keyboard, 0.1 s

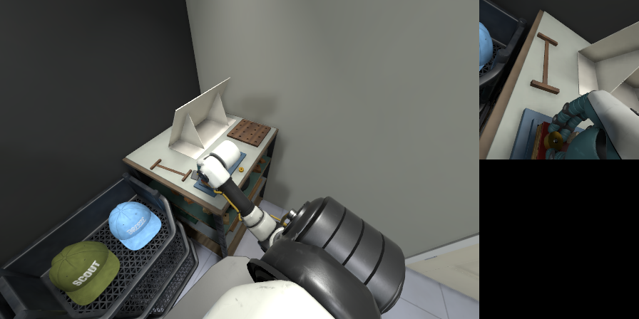R -124 536 412, -1 100 1, -71 -1 70, 15, tips 14 32 124, 25 63 126, 6 61 125, -10 40 61, -21 40 55. Base. Head -46 45. Camera 603, 1 72 70, 100 -1 0

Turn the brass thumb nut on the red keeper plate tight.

> e1 x14
